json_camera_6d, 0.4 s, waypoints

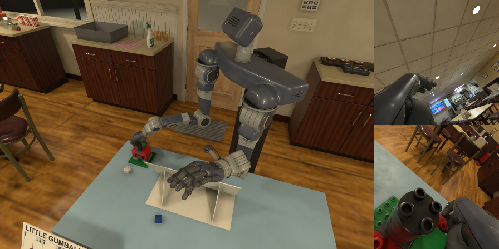R -299 147 1318, -2 78 62, -96 -19 20, 8, tips 19 31 106, 18 62 108, 7 45 65, -10 42 58, -22 41 52. L -22 182 590, -75 63 -23, 27 60 75, 96, tips 15 12 123, 21 -106 124, 4 -106 125, -13 -107 122, -28 -104 102. Base. Camera 955, 3 -79 -61
{"right": {"position": [-0.299, 0.147, 1.318], "rotation": [-0.274, 0.591, -0.759, -0.962, -0.188, 0.201], "gripper": 0.008, "thumb": [0.019, 0.031, 0.106], "index": [0.018, 0.062, 0.108], "middle": [0.007, 0.045, 0.065], "ring": [-0.010, 0.042, 0.058], "little": [-0.022, 0.041, 0.052]}, "left": {"position": [-0.022, 0.182, 0.590], "rotation": [-0.608, -0.498, 0.619, 0.274, 0.600, 0.752], "gripper": 0.096, "thumb": [0.015, 0.012, 0.123], "index": [0.021, -0.106, 0.124], "middle": [0.004, -0.106, 0.125], "ring": [-0.013, -0.107, 0.122], "little": [-0.028, -0.104, 0.102]}, "base": [0.000, 0.000, 0.000]}

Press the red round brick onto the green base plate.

{"right": {"position": [-0.298, 0.159, 1.328], "rotation": [-0.275, 0.595, -0.755, -0.961, -0.184, 0.206], "gripper": 0.000, "thumb": [0.018, 0.038, 0.104], "index": [0.019, 0.055, 0.105], "middle": [0.007, 0.045, 0.064], "ring": [-0.011, 0.043, 0.057], "little": [-0.021, 0.041, 0.052]}, "left": {"position": [-0.022, 0.183, 0.590], "rotation": [-0.608, -0.497, 0.619, 0.275, 0.600, 0.752], "gripper": 0.096, "thumb": [0.015, 0.012, 0.123], "index": [0.021, -0.106, 0.124], "middle": [0.004, -0.106, 0.125], "ring": [-0.013, -0.107, 0.122], "little": [-0.028, -0.104, 0.102]}, "base": [0.000, 0.000, 0.000]}
